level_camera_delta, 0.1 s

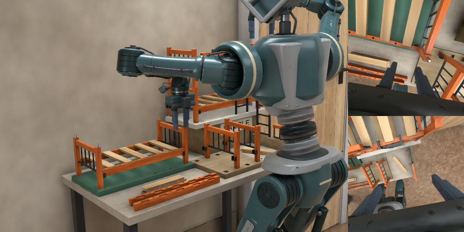R 370 124 1972, 0 100 -1, 80 0 60, 110. L 11 436 1688, -1 100 0, 79 0 62, 40. Base. Camera 1406, -1 23 97, 100 4 0

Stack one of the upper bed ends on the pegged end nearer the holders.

R500500500 L551495517500500499500 B500500500
